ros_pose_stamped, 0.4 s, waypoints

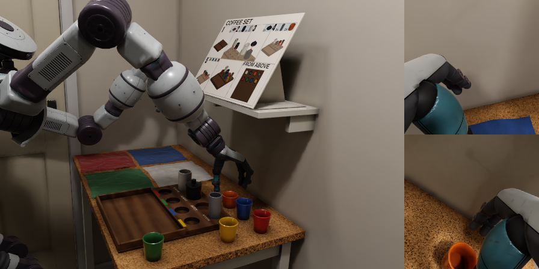R 659 -668 84, 4 -1 -100, 95 -31 4, 86, tips 21 5 154, 30 111 155, 6 111 155. L 840 -112 263, 0 0 -100, -100 0 0, 119, tips 21 13 152, 30 -130 154, 6 -130 154. Base. Camera -231 -1388 570, 69 68 -26, 71 -71 4
right_pose: {position: {x: 0.6589, y: -0.6675, z: 0.0840}, orientation: {x: 0.810, y: 0.586, z: 0.014, w: 0.017}}
right_gripper: {position: 0.0861}
right_thumb: {thumb_x: 0.0211, thumb_y: 0.0048, thumb_z: 0.1535}
right_index: {index_x: 0.0302, index_y: 0.1112, index_z: 0.1551}
right_middle: {middle_x: 0.0060, middle_y: 0.1114, middle_z: 0.1546}
left_pose: {position: {x: 0.8396, y: -0.1124, z: 0.2632}, orientation: {x: -0.707, y: 0.707, z: 0.000, w: 0.000}}
left_gripper: {position: 0.1190}
left_thumb: {thumb_x: 0.0214, thumb_y: 0.0135, thumb_z: 0.1519}
left_index: {index_x: 0.0299, index_y: -0.1296, index_z: 0.1536}
left_middle: {middle_x: 0.0058, middle_y: -0.1301, middle_z: 0.1545}
base: {forward: 0.0000, left: 0.0000, turn_left: 0.000}

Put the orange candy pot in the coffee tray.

right_pose: {position: {x: 0.6610, y: -0.6675, z: 0.0445}, orientation: {x: 0.809, y: 0.587, z: 0.014, w: 0.019}}
right_gripper: {position: 0.0864}
right_thumb: {thumb_x: 0.0212, thumb_y: 0.0047, thumb_z: 0.1535}
right_index: {index_x: 0.0301, index_y: 0.1114, index_z: 0.1551}
right_middle: {middle_x: 0.0060, middle_y: 0.1116, middle_z: 0.1546}
left_pose: {position: {x: 0.8392, y: -0.1122, z: 0.2635}, orientation: {x: -0.707, y: 0.707, z: 0.000, w: 0.000}}
